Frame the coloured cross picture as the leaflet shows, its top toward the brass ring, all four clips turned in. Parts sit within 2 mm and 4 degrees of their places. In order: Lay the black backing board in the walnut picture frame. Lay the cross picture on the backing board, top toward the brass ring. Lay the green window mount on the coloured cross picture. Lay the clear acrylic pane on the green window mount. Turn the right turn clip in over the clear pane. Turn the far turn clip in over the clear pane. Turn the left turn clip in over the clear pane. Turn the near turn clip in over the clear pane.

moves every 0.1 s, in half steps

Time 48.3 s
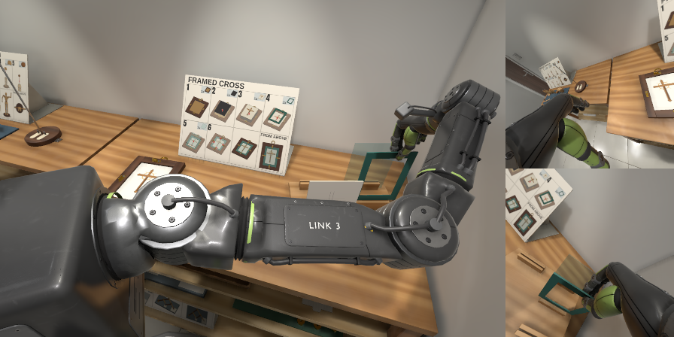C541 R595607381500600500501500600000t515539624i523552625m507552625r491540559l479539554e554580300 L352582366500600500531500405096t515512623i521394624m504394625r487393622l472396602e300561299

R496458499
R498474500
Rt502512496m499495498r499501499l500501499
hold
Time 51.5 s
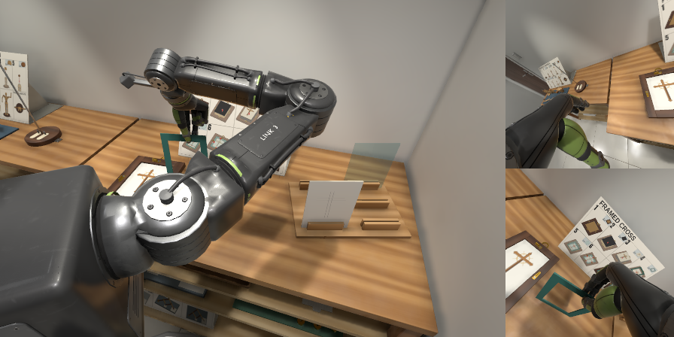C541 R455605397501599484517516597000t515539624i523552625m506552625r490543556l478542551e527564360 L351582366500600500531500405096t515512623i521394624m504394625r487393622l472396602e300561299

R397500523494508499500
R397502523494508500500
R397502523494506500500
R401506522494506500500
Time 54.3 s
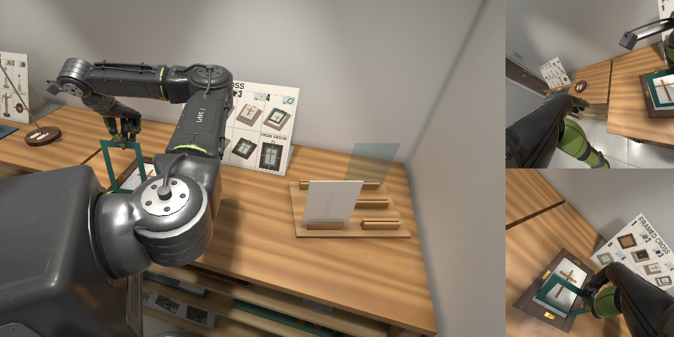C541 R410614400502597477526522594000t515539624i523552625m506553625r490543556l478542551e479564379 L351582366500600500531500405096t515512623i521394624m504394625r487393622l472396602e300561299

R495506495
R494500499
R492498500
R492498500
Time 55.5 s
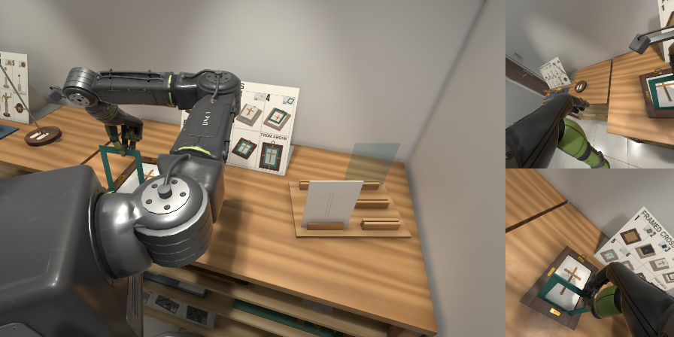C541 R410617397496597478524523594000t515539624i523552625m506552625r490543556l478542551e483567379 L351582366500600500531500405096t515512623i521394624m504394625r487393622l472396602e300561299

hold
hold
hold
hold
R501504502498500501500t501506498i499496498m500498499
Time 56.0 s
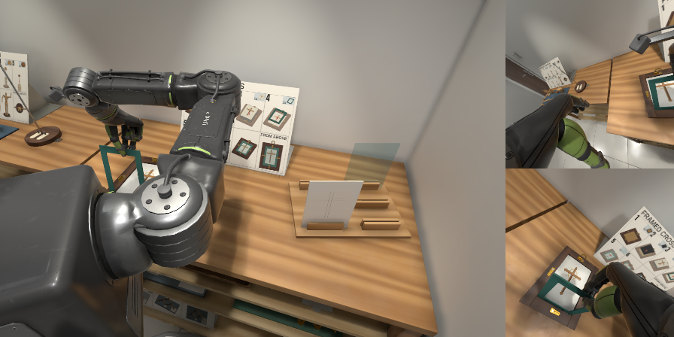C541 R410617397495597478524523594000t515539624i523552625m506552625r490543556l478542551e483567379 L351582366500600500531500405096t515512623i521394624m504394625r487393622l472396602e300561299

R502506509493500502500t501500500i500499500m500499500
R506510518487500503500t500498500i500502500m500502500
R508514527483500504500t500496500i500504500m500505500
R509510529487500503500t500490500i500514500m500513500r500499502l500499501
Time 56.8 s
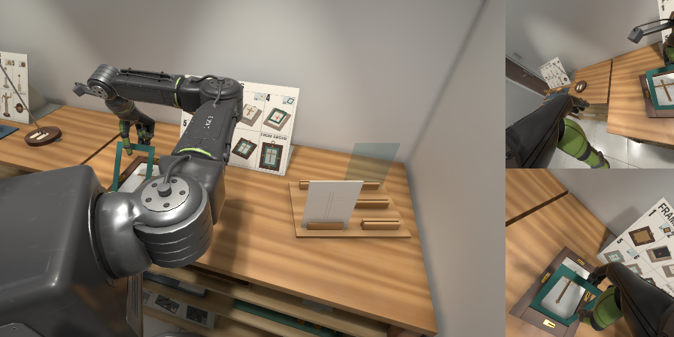C541 R413623409493594467524534591046t515516624i523577625m506577625r490541561l478540555e484570379 L351582366500600500531500405096t515512623i521394624m504394625r487393622l472396602e300561299

R510536534
R510542527r500501503
R508542525501500502500r500500502l500500501
R507546520
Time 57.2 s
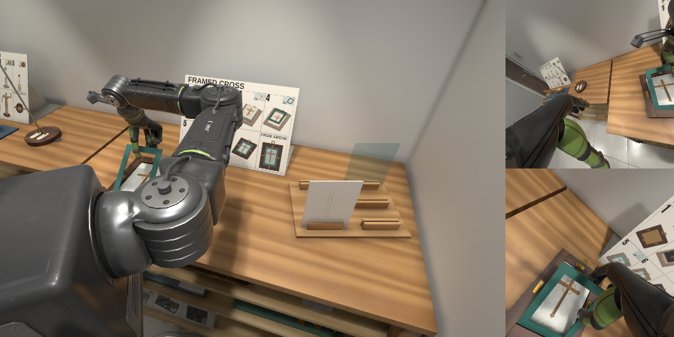C541 R415633415492594467523534591046t515516624i523577625m506577625r490541564l478540558e484574379 L351582366500600500531500405096t515512623i521394624m504394625r487393622l472396602e300561299

R506548518r500499501
R506546516500498500500r500499501l501499501
R506542516
R506538518
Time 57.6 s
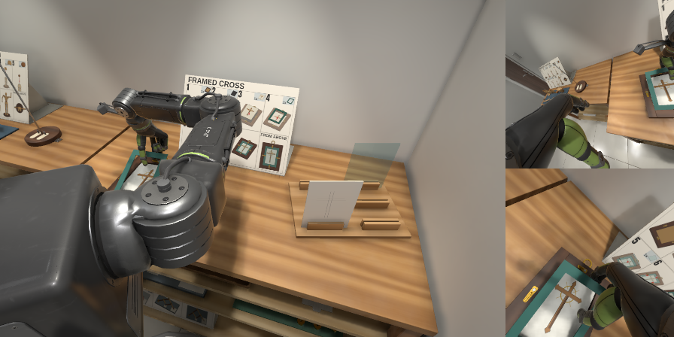C541 R416643420493594466522534591046t515516624i523578625m506577625r490540566l479539559e483580379 L351582366500600500531500405096t515512623i521394624m504394625r487393622l472396602e300561299

R506536518
R506532516501500502500l500500501
R504530516e492510500
R506518516
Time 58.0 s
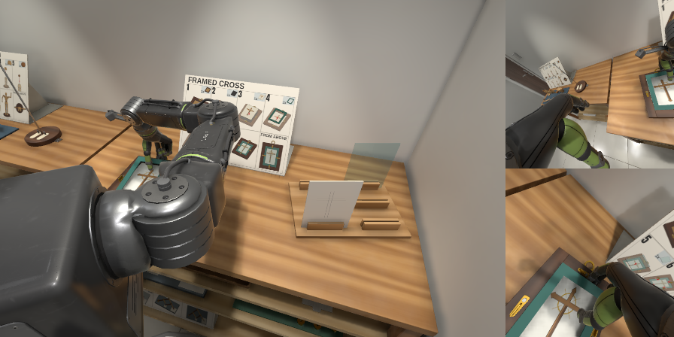C541 R417650424492594467522534591046t515516624i523578625m506577625r490540566l479539560e482583379 L351582366500600500531500405096t515512623i521394624m504394625r487393622l472396602e300561299

R506506518
R504494516
R503484511502500499500
R503464503507500498500
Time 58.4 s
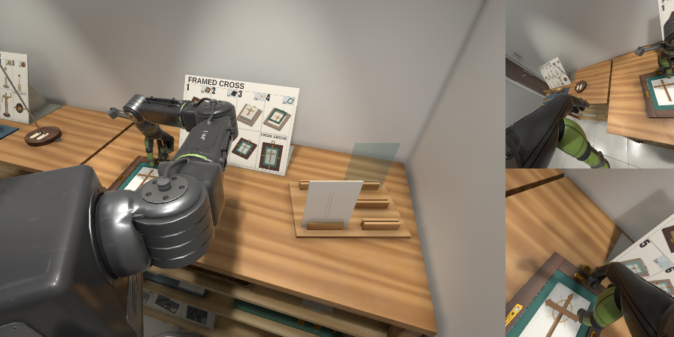C541 R418649427493594468522533592046t515516624i523577625m506577625r490540566l479539560e480583379 L351582366500600500531500405096t515512623i521394624m504394625r487393622l472396602e300561299

R501446494509500498500
R500448492509500498500
R500462494506500500500
R501482496
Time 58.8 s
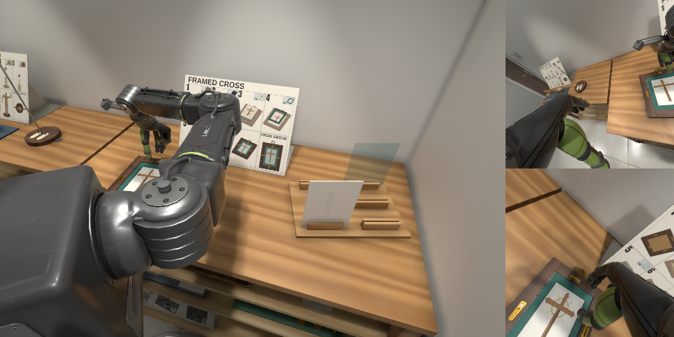C541 R417640426493596473522528593046t515516624i523577625m506577625r490540566l479539560e483579379 L351582366500600500531500405096t515512623i521394624m504394625r487393622l472396602e300561299

R500492498
hold
hold
R511492497t500506500i500494500m500495500
R524482494502498499500t500512500i500488500m500489500
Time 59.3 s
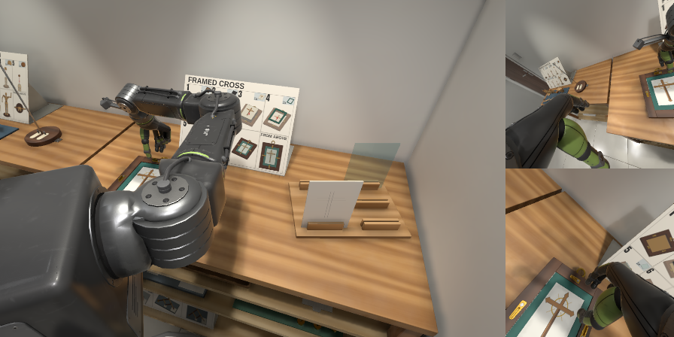C541 R418639426494596473522528593043t515518624i523576625m506576625r490540566l479539560e484578379 L351582366500600500531500405096t515512623i521394624m504394625r487393622l472396602e300561299

R546466491504496499500t500502500i500498500m500498500
R565454488504496499500t500505499i500498499m500498499r500500499l500500499e567474488
R580446487506496500500t500503500i500496500m500495500r500500501l500499500e579470483
R586440487506494500500t500503500i500496500m500496500r500500501e583474476
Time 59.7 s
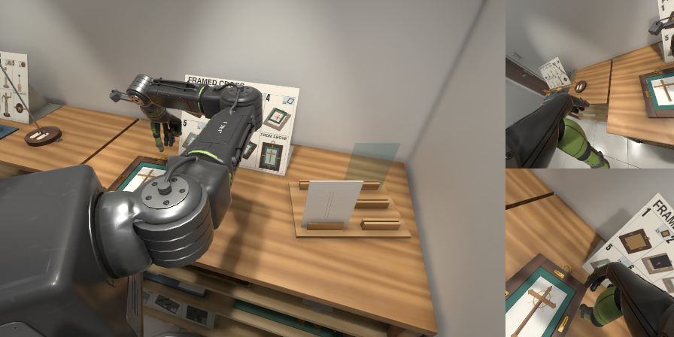C541 R431630424495597477520524595029t515525624i524569625m506569625r490540565l478539559e498573376 L351582366500600500531500405096t515512623i521394624m504394625r487393622l472396602e300561299

R588438485506494500500t500503500i500496500m500496500e582476469 Le500500500
R588440485506496500500t500503500i500499500m500499500e577474464
R591444484505496497500t501508498i500497499m500497499r500500497l501501498
R591444484504494499500t500501500i500499500m500499500r500500499l500501500
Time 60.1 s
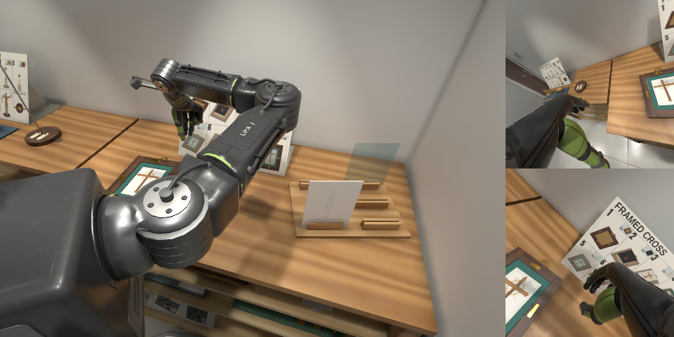C541 R450617421496598482516519597020t515530624i524565625m506566625r490540566l479539559e516568368 L351582366500600500531500405096t515512623i521394624m504394625r487393622l472396602e300562299

R593450485504494499500t500504499i500497499m500497499r500500499l500501499
R597458486505496497500t499499501i500501501m500501501r500500501l500500501
R599462484506496500500t499497501m500501501
R601468483506496500500t500496501
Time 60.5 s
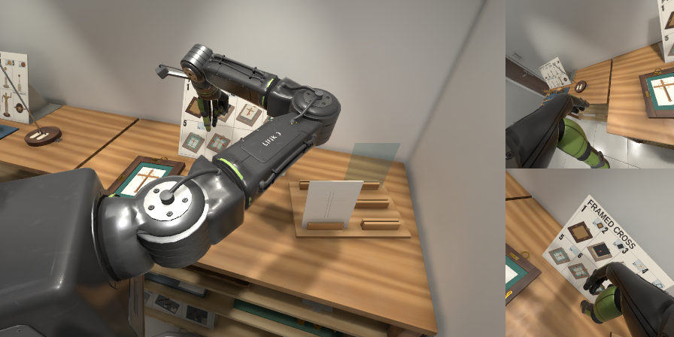C541 R471608418497599486513514598019t515531624i524565625m506565625r490540565l479539559e531568356 L351582366500600500531500405096t515512623i521394624m504394625r487393622l472396602e300561299

R603474483504496499500e559500432
R603478483504496499500t500499500
R603486483504496499500
R601492483502496499500
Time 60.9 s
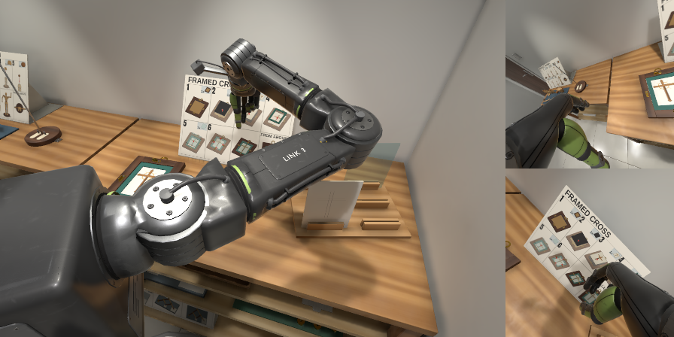C541 R494604415498599489510511599022t515528624i524565626m506565625r490540566l479539560e544569340 L352582366500600500531500405096t515512623i521394624m504394625r487393622l472396602e300561299

R603494483502496499500
R603496483504498499500
R605496484504498499500
R605496484504498499500
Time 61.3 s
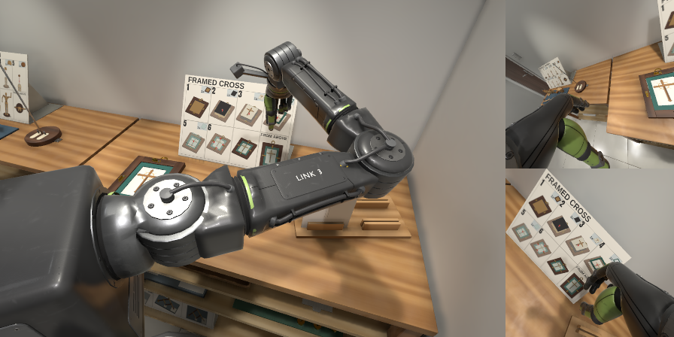C541 R517603412498600492507508599022t515528624i524565626m506565625r490540566l479539560e550572326 L352582366500600500531500405096t515512623i521394624m504394625r487393622l472396602e300561299

R604496481504496499500
R604496481504496499500
R603496483505498497500e506512462
R601496483505498497500e506514470
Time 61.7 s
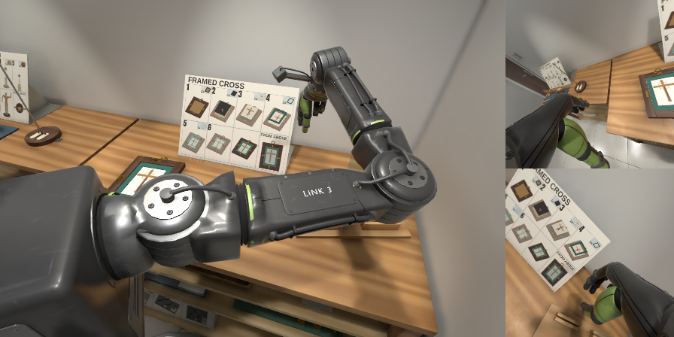C541 R541603409499600495505505600022t515528624i524565626m506565625r490540566l479539560e553574315 L352582366500600500531500405096t515512623i521394624m504394625r487393622l472396602e300561299

R603498483
R603498483502496499500
R603496483504496499500
R603496483504498499500
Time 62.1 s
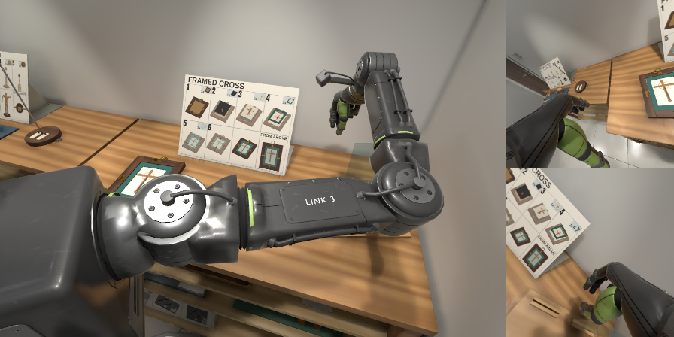C541 R564603405499600498502502600022t515528624i524565626m506565625r490540566l479539560e554576312 L352582366500600500531500405096t515512623i521394624m504394625r487393622l472396602e300561299

R603498483504498499500
R601500485
R595504485502498499500
R582506488
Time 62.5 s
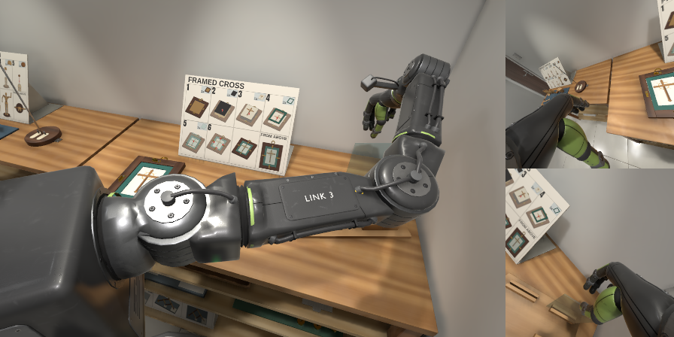C541 R586604402499600500501500600022t515528624i524565626m506565625r490540566l479539560e553574316 L352582366500600500531500405096t515512623i521394624m504394625r487393622l472396602e300561299

R558504490
R534502494
R516500496
hold
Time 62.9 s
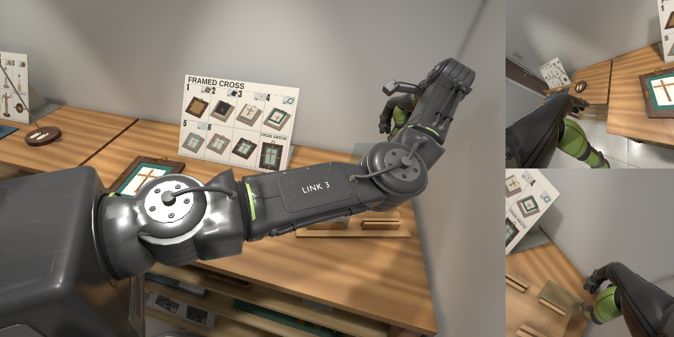C541 R596605401499600500501500600022t515528624i524565626m506565625r490540566l479539560e552573321 L352582366500600500531500405096t515512623i521394624m504394625r487393622l472396602e300561299

hold
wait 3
R496496499
hold
R496496499
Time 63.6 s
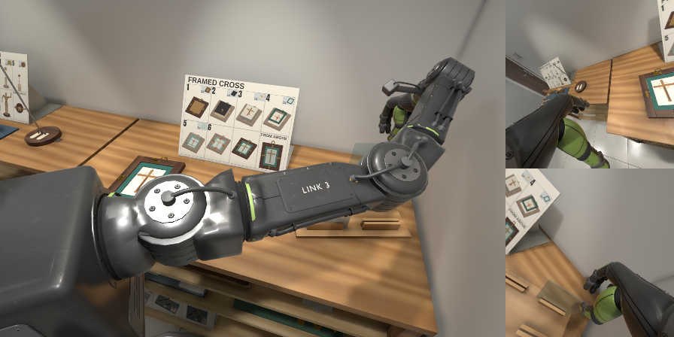C541 R595605401500600500501500600022t515528624i524565626m506565625r490540566l479539560e552573321 L352582366500600500531500405096t515512623i521394624m504394625r487393622l472396602e300561299

hold
hold
hold
R498510500
R498524500
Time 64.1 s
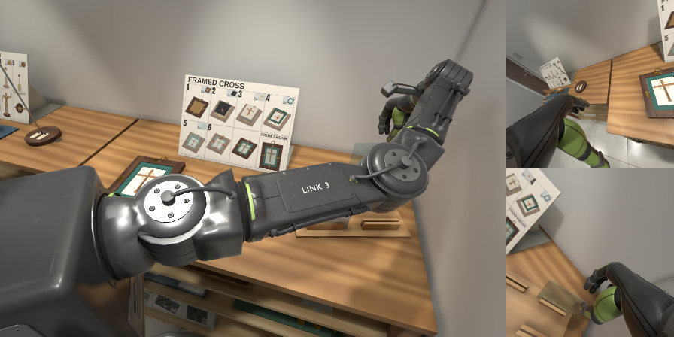C541 R595607401500600500501500600022t515528624i524565626m506565625r490540566l479539560e552573321 L352582366500600500531500405096t515512623i521394624m504394625r487393622l472396602e300561299

R499536498
R499540498
R498536500
R498526500
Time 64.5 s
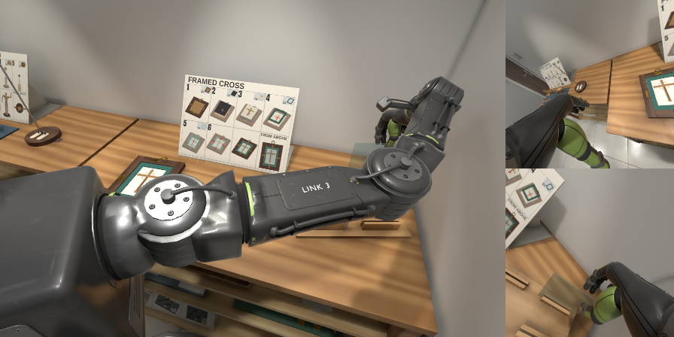C541 R595615401500600500501500600022t515528624i524565626m506565625r490540566l479539560e552574319 L352582366500600500531500405096t515512623i521394624m504394625r487393622l472396602e300561299

R499512498
R499502498
hold
hold
Rt500505500i500494500m500495500
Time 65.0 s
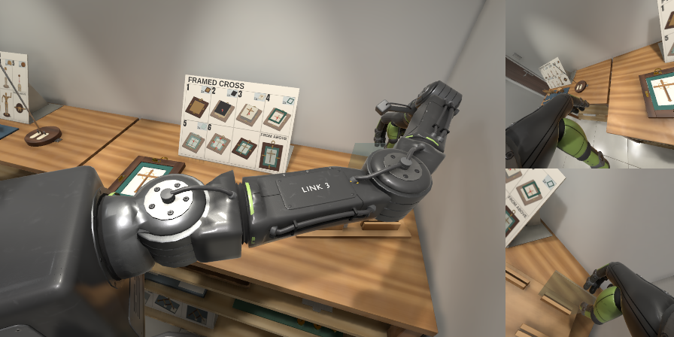C541 R595617401500600500501500600022t515528624i524565626m506565625r490540566l479539560e553574318 L352582366500600500531500405096t515512623i521394624m504394625r487393622l472396602e300561299

hold
Rt500505500i500494500m500495500
Rt500504500i500494500m500495500
Rt500504500i500494500m500495500
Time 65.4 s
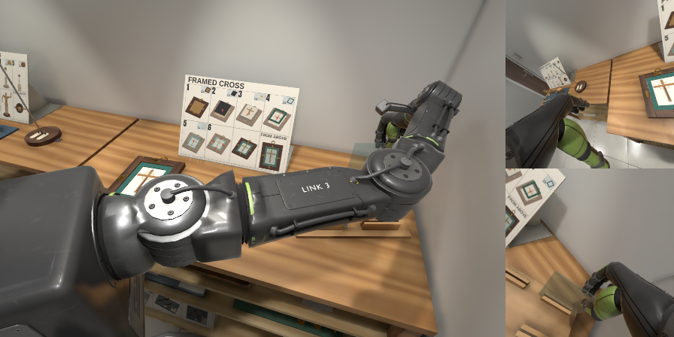C541 R595617401500600500501500600008t515535624i524557626m506558626r490540566l479539560e553574318 L352582366500600500531500405096t515512623i521394624m504394625r487393622l472396602e300561299

Rt500504500i500493499m500495500
Rt500504500i500494499m500495500
Rt500505500m500495500
Rt500503499i499498499m500499499
Rt501508497i498496498m500498498r500500498l500500498
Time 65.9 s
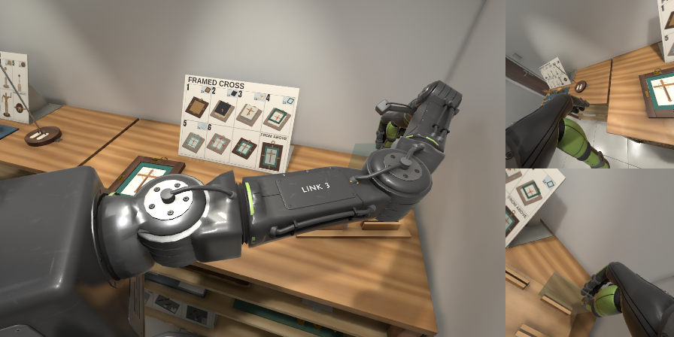C541 R595617401500600500501500600000t515537625i524552626m507553625r490540566l479539560e553574318 L352582366500600500531500405096t515512623i521394624m504394625r487393622l472396602e300561299

Rt501513495i498494498m499496497r500500497l501500497
Ri499494497
R499494498t501512496i498492497m499494497r500500497l501501497
R499484498i498492497r500500497
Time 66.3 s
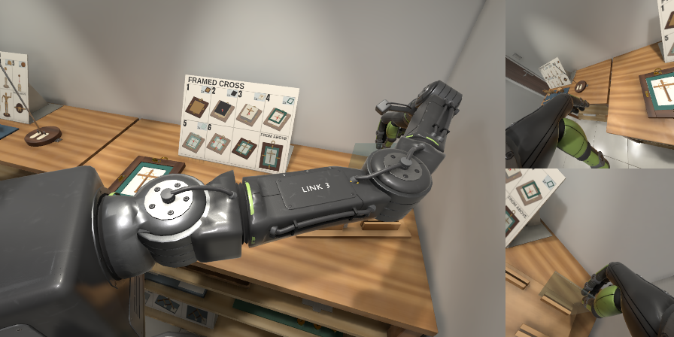C541 R595617401500600500501500600000t515539624i524552625m506553625r490540562l479540556e553574318 L352582366500600500531500405096t515512623i521394624m504394625r487393622l472396602e300561299

R499472498l500500498
R496454499m500495498r500500497l500500498
R496442499
R496448499r499501497l500501498
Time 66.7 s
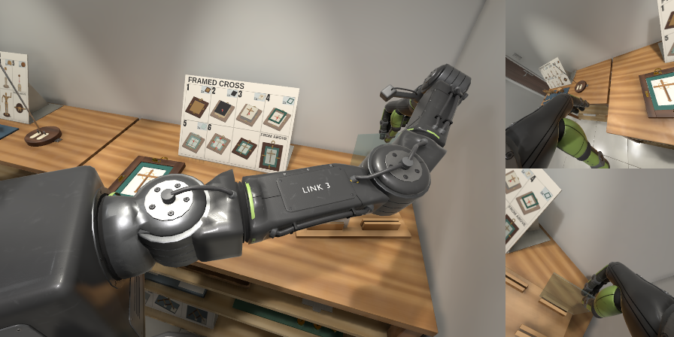C541 R595607401500600500501500600000t515539624i524552625m506553625r491540558l479540553e552573320 L352582366500600500531500405096t515512623i521394624m504394625r487393622l472396602e300561299

R499464498
R499482498
Rr500501499l500501499
hold
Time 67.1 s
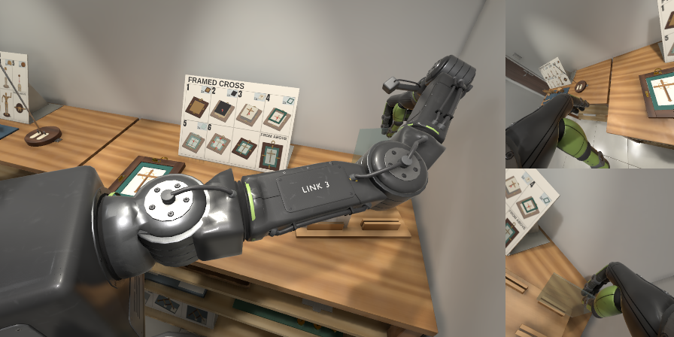C541 R595604401500600500501500600000t515539624i524552625m506553625r490541557l478542552e552573321 L352582366500600500531500405096t515512623i521394624m504394625r487393622l472396602e300561299

R499496498
R496496499r500502499l500500499
R484496500
R468496498e506512477 Le501498502
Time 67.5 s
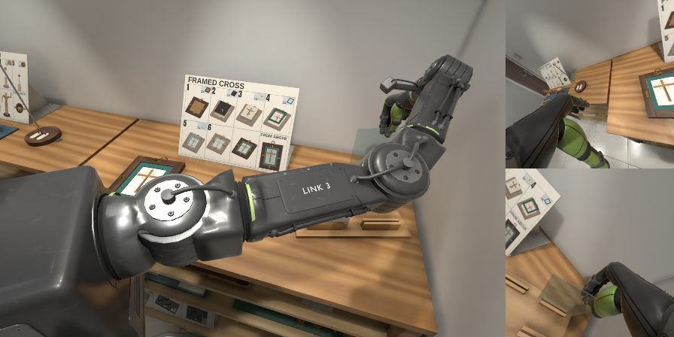C541 R593604401500600500501500600000t515539624i524552625m506553625r490543556l478542551e552573320 L352582366500600500531500405096t515512623i521394624m504394625r487393622l472396602e300561299

R441496497e508518461
R416496499
R399496499
R391496499
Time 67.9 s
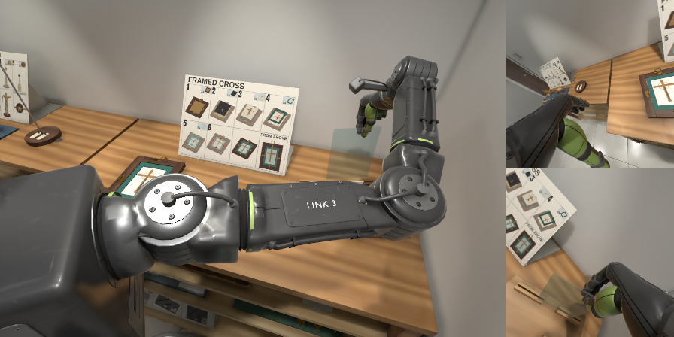C541 R575604401500600500501500600000t515539624i524552625m506553625r490543556l478542551e554576310 L352582366500600500531500405096t515512623i521394624m504394625r487393622l472396602e300561299

R386498500
R386498500
R389498498e500506492
R388496500
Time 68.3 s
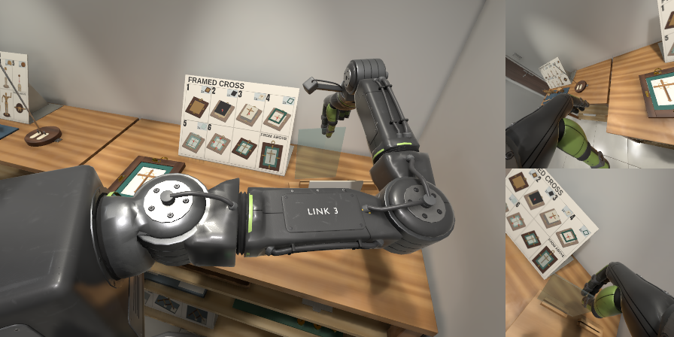C541 R550604401500600500501500600000t515539624i524552625m506553625r490543556l478542551e554577305 L352582366500600500531500405096t515512623i521394624m504394625r487393622l472396602e300561299

R386496500
R386498500
R386498500
R388498500498502500500
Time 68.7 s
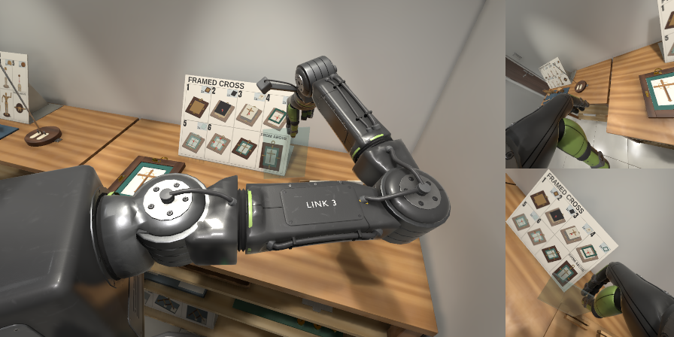C541 R526604402501600500501500600000t515539624i524552625m506553625r490543556l478542551e554575309 L352582366500600500531500405096t515512623i521394624m504394625r487393622l472396602e300561299

R388500502496504501500
R387500504496504501500
R387502506494506500500
R389502507492508500500
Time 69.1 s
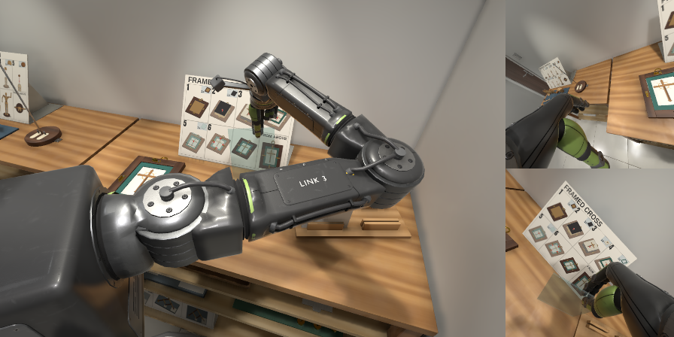C541 R505605403501600496505503600000t515539624i524552625m506553625r490543556l478542551e551572323 L352582366500600500531500405096t515512623i521394624m504394625r487393622l472396602e300561299

R387502506492510500500
R387502506492510500500
R387502504492508500500e442478599 Le500502500
R389500505492508500500
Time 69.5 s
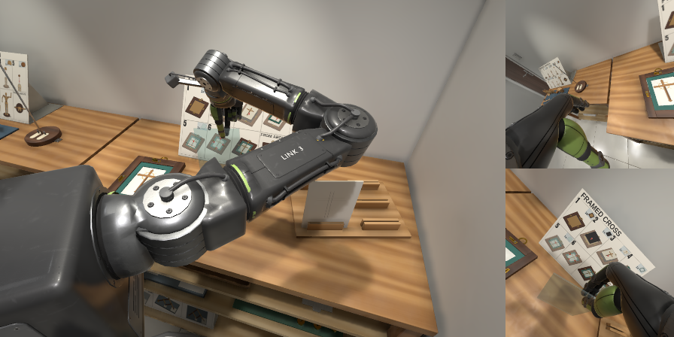C541 R477606404501599489512511599000t515539624i524552625m506553625r490543556l478542551e541569344 L352582366500600500531500405096t515512623i521394624m504394625r487393622l472396602e300561299

R389500505492510500500
R387504504490510499500
R389502505492510500500
R389502505492508500500e402482570
